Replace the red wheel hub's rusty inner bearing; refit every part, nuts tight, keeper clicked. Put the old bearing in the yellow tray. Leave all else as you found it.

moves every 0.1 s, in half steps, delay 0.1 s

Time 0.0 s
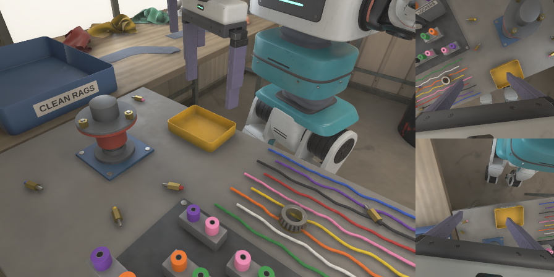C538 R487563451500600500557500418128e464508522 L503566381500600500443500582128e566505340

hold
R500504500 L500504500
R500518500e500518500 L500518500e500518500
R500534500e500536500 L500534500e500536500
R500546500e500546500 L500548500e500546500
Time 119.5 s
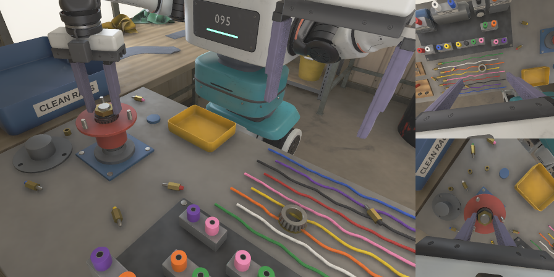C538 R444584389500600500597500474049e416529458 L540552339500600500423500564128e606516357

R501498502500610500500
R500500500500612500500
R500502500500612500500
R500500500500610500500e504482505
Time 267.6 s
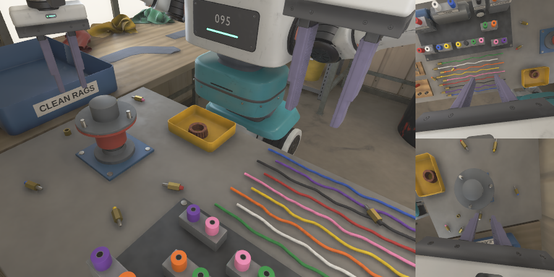C538 R422576401501600500423500436036e410524474 L540552340500600500423500563056e606517356

R448538527501410502500
R450552526501410502500e482532529
R453572522500418500500e483536531
R462590518500432500500
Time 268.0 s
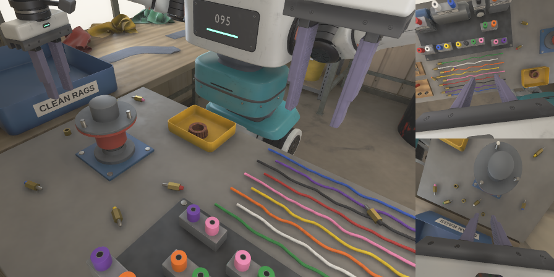C538 R409588407500600500487500401036e406532481 L540552340500600500423500563056e606517356

R475594513500456500500
R487588506500476500500
R494568502
R500544500
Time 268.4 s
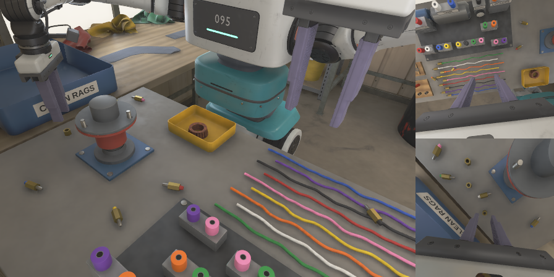C538 R406606409500600500509500400036e404540484 L540552339500600500423500563056e606517356

R500520500
hold
hold
hold
hold
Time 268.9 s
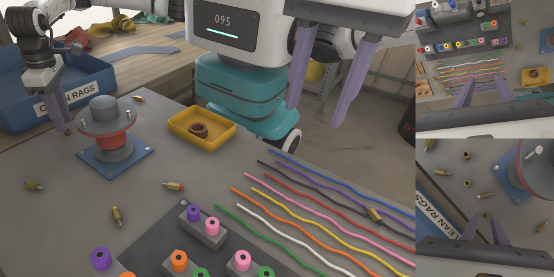C538 R406609409500600500509500400036e404541484 L540552339500600500423500563056e606517356

R502504499500504500500
R502510499500510500500
R502520499500510500500
R500526500
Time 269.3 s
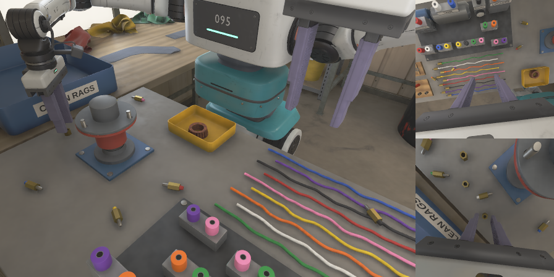C538 R406611409500600500504500400036e404542484 L540552339500600500423500563056e606517356

R500524500500502500500
R500518500
hold
hold
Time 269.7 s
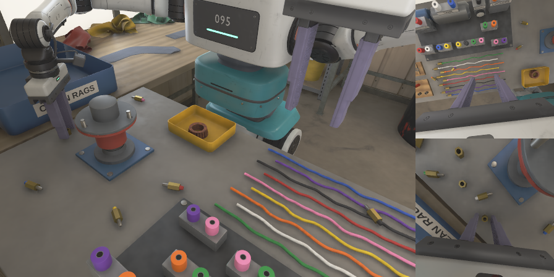C538 R406615409500600500503500400036e404544484 L540552339500600500423500563056e606517356

R500500500498500501464
hold
R500500500500500500500
hold
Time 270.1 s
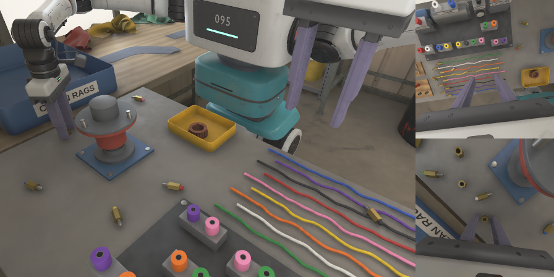C538 R406615409500600500503500400036e404544484 L540552340500600500423500563056e606517356

hold
hold
hold
hold
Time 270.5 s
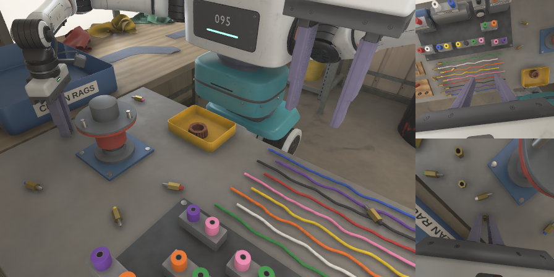C538 R406615409500600500503500400016e404544484 L540552340500600500423500563056e606517356

R500488500
R500472500
R502452499500496500500
R508436499500490500500e505466496
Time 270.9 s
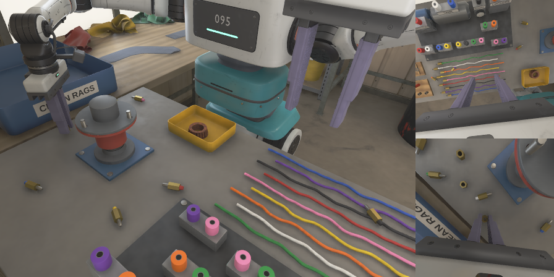C538 R406610409500600500504500400016e404542484 L540552339500600500423500563056e606517356

R524426496500468500500
R543424493502444499500
R554424490502428499500
R561424489500420500500
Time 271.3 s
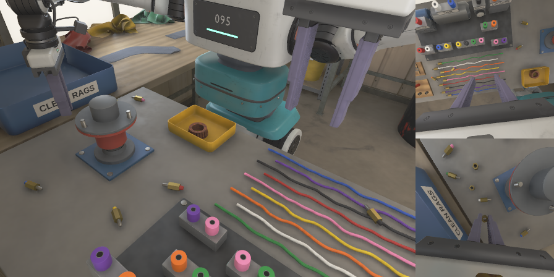C538 R416591407500600500547500412016e406534481 L540552339500600500423500563056e606517356

R562422488500416500500
R562422488500416500500
R562424488500418500500
R559428490502422499500e523460468
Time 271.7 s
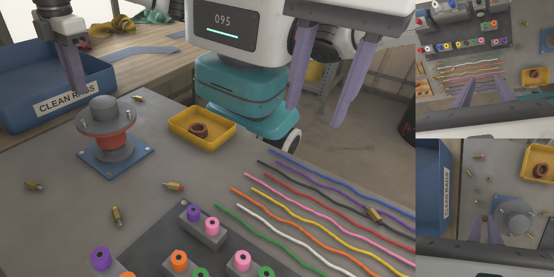C538 R430574404500600500590500457016e409528475 L540552339500600500423500563056e606517356

R551436491502432499500e525454476
R542452491500444500500e522460484
R530476494500458500500
R520500496500472500500
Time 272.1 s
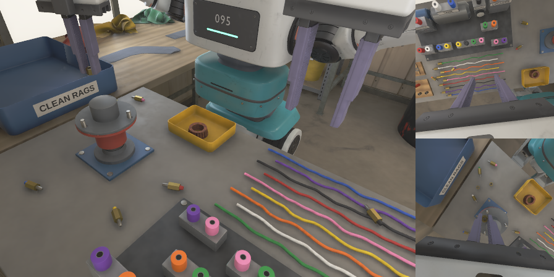C538 R437566402500600500600500491016e413520470 L540552340500600500423500563056e606517356

R510518498499486498500
R504526498
R500518500
R500506500500500500500
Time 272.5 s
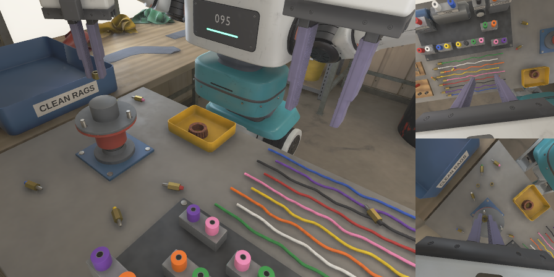C538 R438570402500600500600500498016e412522470 L540552339500600500423500563056e606517356

hold
R500500500
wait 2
R500504500500496500500
R500510500500490500500
R498518501500480500500
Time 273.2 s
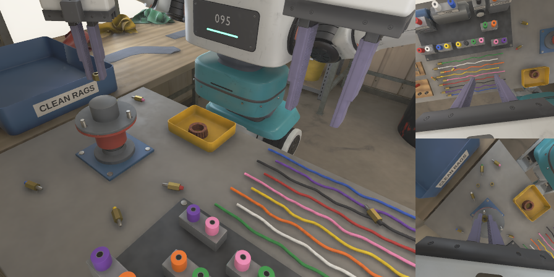C538 R439570402500600500600500500016e412523470 L540552340500600500423500563056e606517356

R498526501501474502500
R497528499501474502500
R499530498500478500500
R500532500
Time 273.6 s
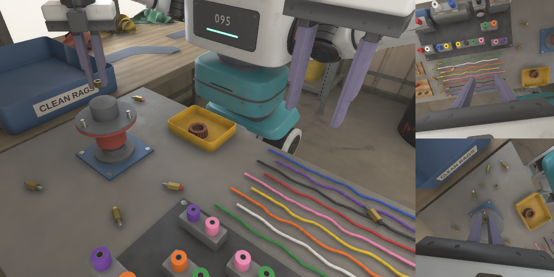C538 R438577402500600500598500520016e411527470 L540552339500600500423500563056e606517356

R501534502500496500500
R500528500
R500524500e497506503
R500520500e499502503
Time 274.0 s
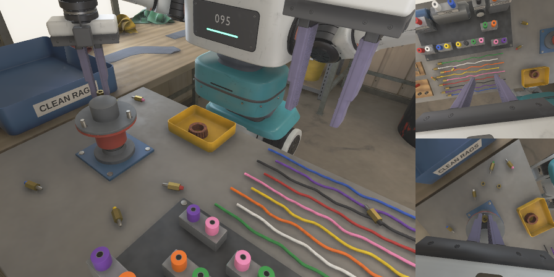C538 R438583402500600500598500522016e410529470 L540552339500600500423500563056e606517356

R500516500
R500510500
hold
hold
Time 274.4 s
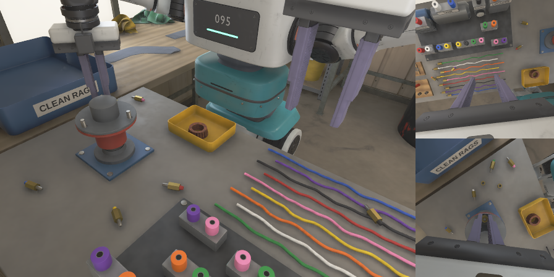C538 R438585402500600500598500521016e410530470 L540552340500600500423500563056e606517356

R500506500500528500500
R500506500500558500500
R500506500500582500500
R500508500500600500500e502486506
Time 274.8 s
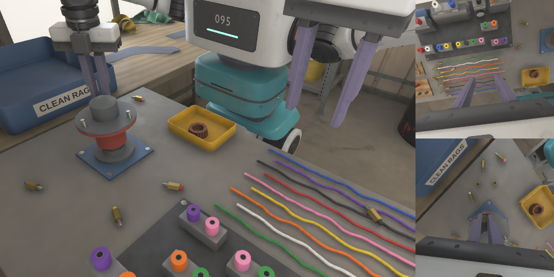C538 R438585402500600500599500484016e410529471 L540552340500600500423500563056e606517356

R500508500500610500500
R498508501500610500500
R498508501500610500500
R498508501500610500500e503486503
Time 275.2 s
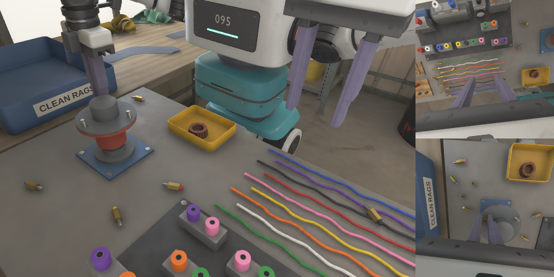C538 R438585402500600500557500418016e411526471 L540552340500600500423500563056e606517356

R498506501500610500500e506480504
R498506501500612500500
R498508501500612500500
R498506501500610500500
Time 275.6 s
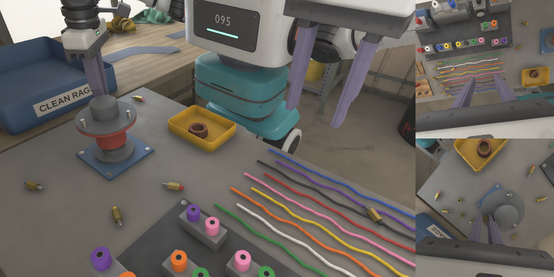C538 R438585402500600500478500403016e412522472 L540552339500600500423500563056e606517356

R499506503500610500500e508480503
R499506503500610500500
R499506503500610500500
R499506503503610501500
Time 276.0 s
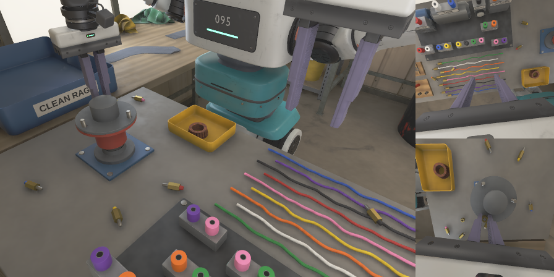C538 R438585402500600499409500459016e413518473 L540552339500600500423500563056e606517356

R499506503503610501500e511478500
R499508503500610500500
R500508504500610500500
R499506503503612501500e513476501
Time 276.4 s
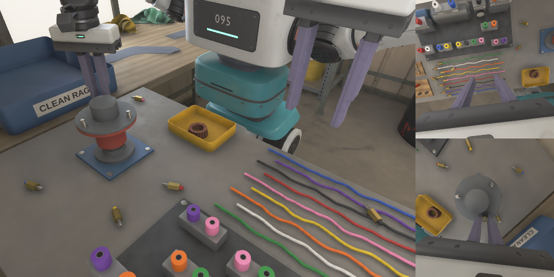C538 R438585402500600499404500529016e415514474 L540552340500600500423500563056e606517356

R499506503503610501500
R500508504501610502500
R500508504500610500500
R501506502502610499500e519472498
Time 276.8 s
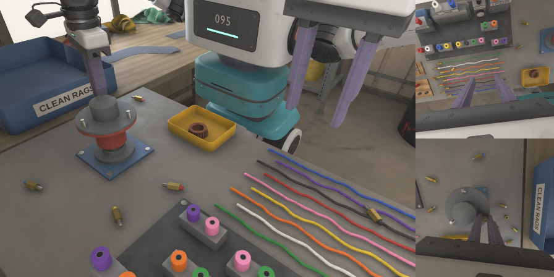C538 R438585402500600499465501594016e418509474 L540552340500600500423500563056e606517356

R501506502503610501500
R501504502503610501500
R501504502500610500500
R501502502500608500500
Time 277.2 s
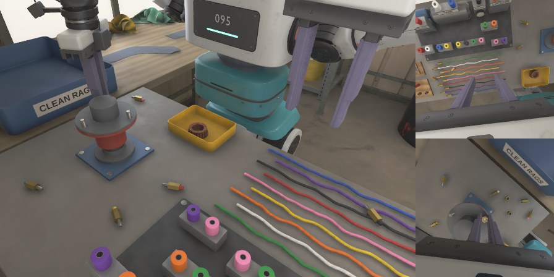C538 R438585402500600500544500590016e422503474 L540552340500600500423500563056e606517356

R501502502500592500500
R501500502500572500510e523478497
R501500502500540500507
R500500500500514500500
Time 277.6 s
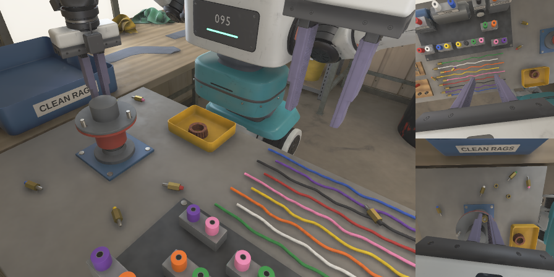C538 R438585402500600500578500563026e426499474 L540552339500600500423500563056e606517356

hold
R500500500500494500500
R500500500500464500500
R500500500500432500500
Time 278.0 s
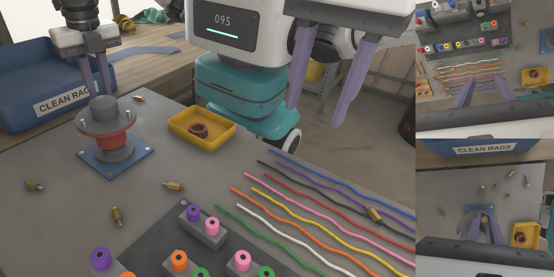C538 R438585402500600500571500571023e426499474 L540552339500600500423500563056e606517356

R500500500500408500500
R500500500500394500500
R500500500500390500500
R500500500500390500500e483524496
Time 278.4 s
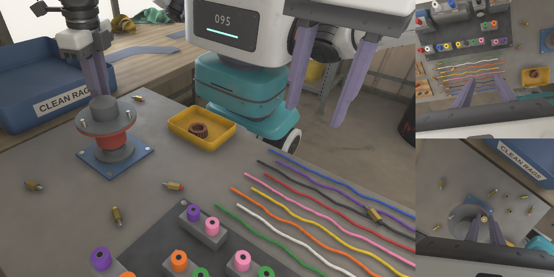C538 R438585402500600500503500600023e420506474 L540552340500600500423500563056e606517356

R500502500500390500500
R500500500500388500500
R500500500500388500500
R499500498500390500500e488520497
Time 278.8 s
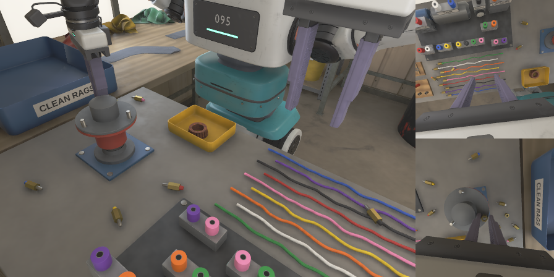C538 R438585402500600500428500569023e417511474 L540552339500600500423500563056e606517356

R500502500500390500500
R500500500500388500500
R500500500502388499500
R500500500502390499500e494518496
